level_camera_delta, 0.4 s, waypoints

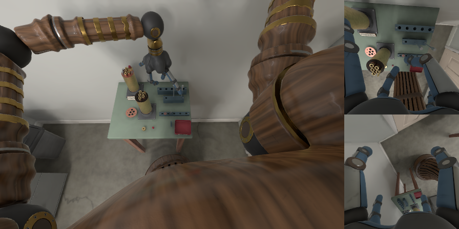R 666 400 283, 0 100 0, -93 0 -37, 195, tips 0 -110 179, 109 0 179, 0 109 179, -109 0 179. L -68 560 475, 0 100 1, 66 -1 75, 26, tips 0 23 179, 146 0 158, 0 -23 178, -146 0 157. Base. Camera 828, 0 91 43, 100 0 0

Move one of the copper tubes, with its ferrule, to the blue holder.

R501500500 L389512460498538500501t500500500i500500501m500500500r500500501 B500500500
